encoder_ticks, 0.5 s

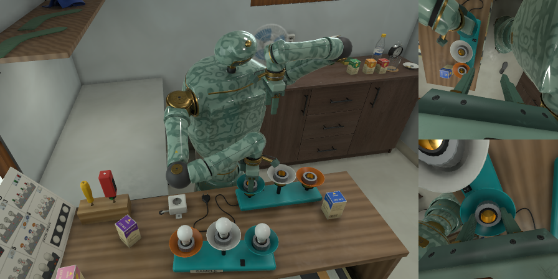R joints 80 28 -77 121 -149 128 166, 385 -85 107, -1 -1 -100, 84 -55 0, 53. L joints 139 23 -82 116 -85 115 -51, 297 53 376, 0 1 -100, -94 34 0, 58. Torso joints 279. Base. Camera 1027 -581 949, -71 35 -61, 47 88 -3
2954,2372,1175,3426,350,3510,3941,53,3627,2313,1116,3373,1076,3356,1471,58,279,0,0,2048

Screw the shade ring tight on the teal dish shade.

3011,2379,1117,3428,425,3424,3636,68,3627,2313,1116,3372,1076,3356,1471,58,279,0,0,2048
